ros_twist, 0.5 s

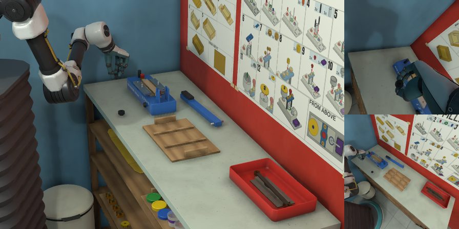R 511 -335 105, 1 0 -100, 88 -47 1, 16, tips 14 28 124, 24 60 126, 6 59 125, -10 43 56, -22 42 51. Base. Camera -1464 -777 859, 90 10 -42, 11 -99 0

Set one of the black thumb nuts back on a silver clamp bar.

twist: {linear: {x: 0.023, y: -0.208, z: 0.002}, angular: {x: 0.00, y: 0.01, z: -0.29}}
gripper: {position: 0.002}
thumb: {thumb_x: 0.000, thumb_y: 0.000, thumb_z: 0.000}
index: {index_x: 0.000, index_y: 0.000, index_z: 0.000}
middle: {middle_x: 0.000, middle_y: -0.003, middle_z: 0.000}
ring: {ring_x: 0.000, ring_y: 0.000, ring_z: 0.000}
little: {little_x: 0.000, little_y: 0.000, little_z: 0.000}
cmd_vel: {linear: {x: 0.000, y: 0.000}, angular: {z: 0.000}}
